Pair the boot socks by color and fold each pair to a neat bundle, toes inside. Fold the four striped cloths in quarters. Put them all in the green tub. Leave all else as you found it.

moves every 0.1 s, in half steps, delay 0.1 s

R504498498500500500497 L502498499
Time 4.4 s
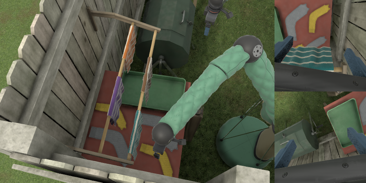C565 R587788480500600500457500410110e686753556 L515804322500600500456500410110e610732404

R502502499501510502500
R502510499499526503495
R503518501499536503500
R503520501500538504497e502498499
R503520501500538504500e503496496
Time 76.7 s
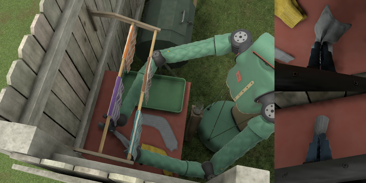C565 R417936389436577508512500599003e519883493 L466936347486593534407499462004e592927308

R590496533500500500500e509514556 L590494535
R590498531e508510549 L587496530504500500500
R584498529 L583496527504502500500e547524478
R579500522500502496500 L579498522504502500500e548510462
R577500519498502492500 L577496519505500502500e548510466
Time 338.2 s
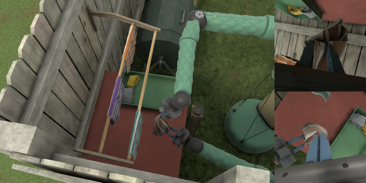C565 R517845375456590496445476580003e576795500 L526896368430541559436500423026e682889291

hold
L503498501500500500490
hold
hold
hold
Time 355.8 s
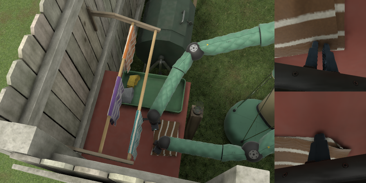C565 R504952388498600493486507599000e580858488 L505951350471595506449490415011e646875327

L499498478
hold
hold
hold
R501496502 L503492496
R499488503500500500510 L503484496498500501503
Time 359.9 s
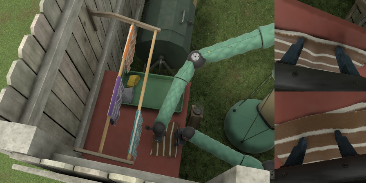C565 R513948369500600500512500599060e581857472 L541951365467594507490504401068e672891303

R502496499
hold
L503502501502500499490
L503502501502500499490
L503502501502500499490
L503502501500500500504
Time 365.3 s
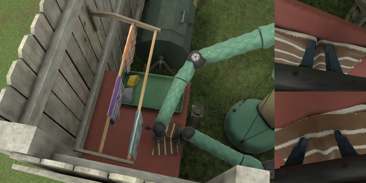C565 R513949369500600500512500599060e581857471 L541951365467594507491504401022e672891303

L503500501500500500490
L503500501500500500490
hold
L502500499502500499495
hold
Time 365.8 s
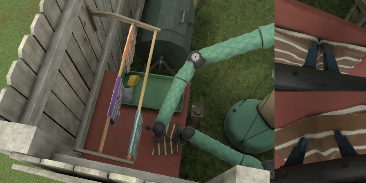C565 R513949369500600500512500599060e581857472 L541951365467594507491504401011e672891303

L502502499500500500495
L503500501500500500495
L503496501
hold
hold
L503488501
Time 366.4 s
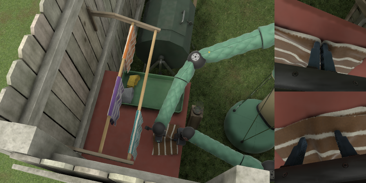C565 R513949369500600500512500599060e581857472 L541951365467594507491504401004e672891303

L503480501
L500474500
L500474500
L500476500
L501476502
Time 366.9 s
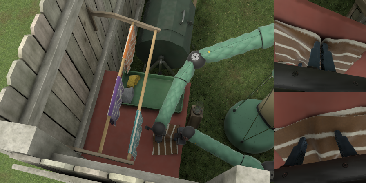C565 R513949369500600500512500599060e581857472 L540947365467594507491504401004e671890302

L501476502
L500476500
L502486499
hold
L503496501
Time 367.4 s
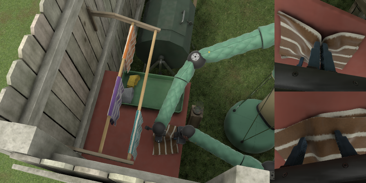C565 R513949369500600500512500599060e581857472 L540943365467594507491504401004e671888302

hold
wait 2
R503496501501500502503 L501488502e485492509
R503498501501500502504 L498480501
L496476502
R503500501500500500506 L498478501
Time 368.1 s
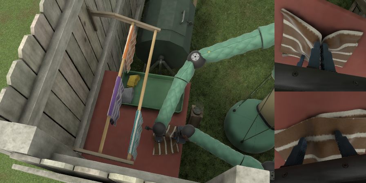C565 R512949369500600500512500599060e581857472 L539940365467594507491504401004e670887301

L496476502
L498478501
R504496498 L499484503
hold
L502496499
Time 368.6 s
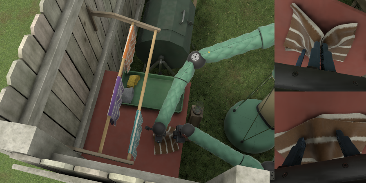C565 R513949369500600500512500599066e581857472 L538936366467594507491504401004e668885301

hold
hold
hold
R508500498496502486500
R516504497494504474496
R519504498493506466500
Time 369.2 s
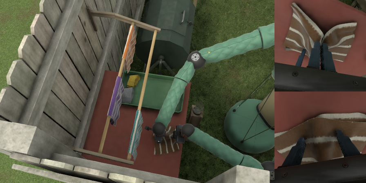C565 R513949369503600499513501599066e581858471 L538936365467594507491504401004e668885301

R518502496492504468490
R512500497495502480490
R506500499
R505498502
hold
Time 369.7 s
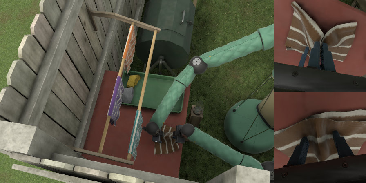C565 R516951368524597495516502599052e583862465 L538936365467594507491504401004e668885301

R503496501500500500490
R504498500500500500490
hold
hold
hold
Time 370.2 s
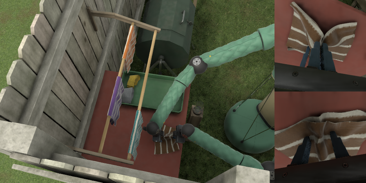C565 R516951368524597495516502599042e583862465 L538936365467594507491504401004e668885301

R503498501501500502490
R503496501500500500490
R503496501500500500490
R503498501500500500490
hold
R504496500498500501503
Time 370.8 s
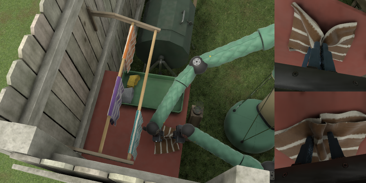C565 R516951368524597495516501599031e583862465 L538936365467594507491504401004e668885301

R504496498498502501490
R503498501500502500490
hold
hold
hold
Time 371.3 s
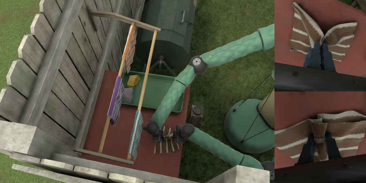C565 R516951368524597495517501599024e583862465 L538936365467594507491504401004e668885301

hold
R503496501500498500490
hold
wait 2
R504496500501502502492
R504498500501502502492
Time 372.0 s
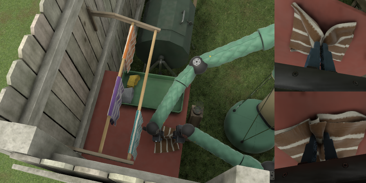C565 R516951368524597495516501599015e583862465 L538936365467594507491504401004e668885301

hold
hold
hold
hold
R503496501
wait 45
R498484501502500508500 L503494501
R493472503502500514500
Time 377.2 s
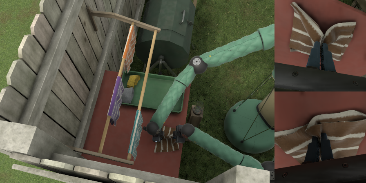C565 R516951368523597495517501599006e583862465 L538936365467594507491504401004e668885301

R489458505502500519495 L503490501
R487452506505500520500 L503486501
R488444503505500520500 L500478500
R488434503505500520500 L500470500
R489428505504500518500 L497462499
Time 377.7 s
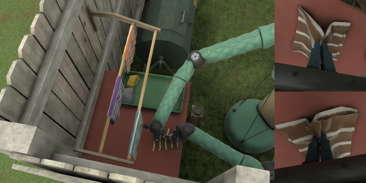C565 R513943369510599498516501599005e580855472 L538935366467594507491504401004e668884301

R491428504506500517500 L496456502
R492428506503500512500 L495450503498502501500
R494432507501500506500 L496450506498504501500
R496436511502500504500 L497446508498506501500e476472509
R498436514502500504500 L499442512497506499500
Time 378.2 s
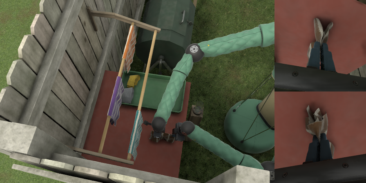C565 R510924370496600500516500599003e577844478 L536924366467594507489503401004e666880300

R500438513 L500436513497506499500
R501444515501500502500 L501438515498506501500
R502464510 L502458508
R503486505 L504484503500502500500
R504498498
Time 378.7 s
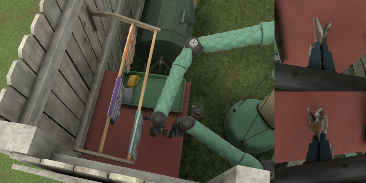C565 R509911374493600501516500599003e575837483 L536910369467594507484502401004e662873300

L501496497
hold
hold
hold
hold
